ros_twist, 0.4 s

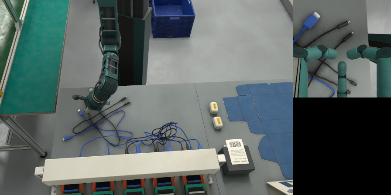R 348 13 51, -34 -36 -87, -93 28 25, 21, tips 0 -19 136, 16 9 136, -16 9 136. Base. Camera 838 427 1086, -50 -15 -85, -35 94 4

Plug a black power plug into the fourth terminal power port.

twist: {linear: {x: -0.006, y: 0.008, z: -0.018}, angular: {x: -0.07, y: 0.06, z: 0.12}}
gripper: {position: 0.021}
thumb: {thumb_x: 0.000, thumb_y: 0.000, thumb_z: 0.000}
index: {index_x: 0.000, index_y: 0.000, index_z: 0.000}
middle: {middle_x: 0.000, middle_y: 0.000, middle_z: 0.000}
cmd_vel: {linear: {x: 0.000, y: 0.000}, angular: {z: 0.000}}
